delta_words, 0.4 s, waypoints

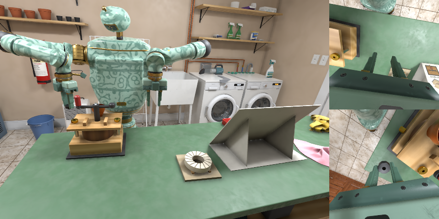R -438 319 751, 0 100 0, 86 0 -51, 32. L -35 294 768, 0 100 0, 99 1 17, 40. Base. Camera 493, 2 39 92, 100 -6 0

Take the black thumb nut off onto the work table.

R left 40 down 97 near 5 cw 11 close 10 L right 1 down 1 tipaway 0 B500499500
